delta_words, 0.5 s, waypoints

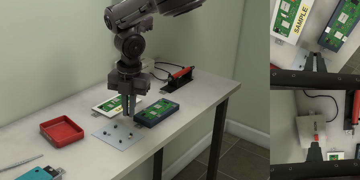R 4 425 1162, -5 100 5, 75 7 -65, 0. L -11 511 853, -1 100 0, 95 0 -32, 8. Base. Camera 1358, 1 46 89, 100 -1 0

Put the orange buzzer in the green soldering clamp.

R right 0 L right 69 away 51 ccw 41 close 2
